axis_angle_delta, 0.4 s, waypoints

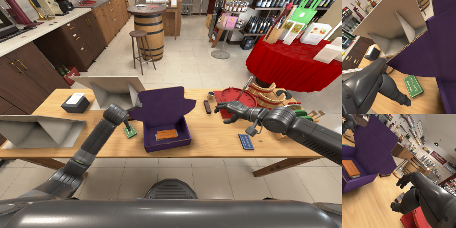R 418 -258 1001, 28 20 -94, 77 53 34, 51, tips 15 14 124, 24 80 126, 6 80 125, -10 40 66, -21 39 60. L 440 265 913, 0 0 -100, -82 -57 0, 96, tips 15 11 123, 23 -103 125, 7 -106 126, -10 -40 66, -21 -39 59. Base. Head 0 52. Camera 66 -1 1464, 62 0 -78, 0 -100 0

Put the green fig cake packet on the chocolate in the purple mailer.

right position: 0.0 0.0 0.0; rotation: -0.36 0.93 -0.03 0.1; gripper: 5.2; thumb: 0.0 -0.1 0.0; index: 0.0 0.0 0.0; middle: 0.0 0.0 0.0; ring: 0.0 0.0 0.0; little: 0.0 0.0 0.0
left position: -0.5 0.1 -9.9; rotation: 0.11 0.24 -0.96 0.5; thumb: 0.0 0.0 0.0; index: 0.0 -0.2 0.0; middle: 0.0 0.0 0.0; little: 0.0 0.0 0.0
base: 0.0 0.0 0.0
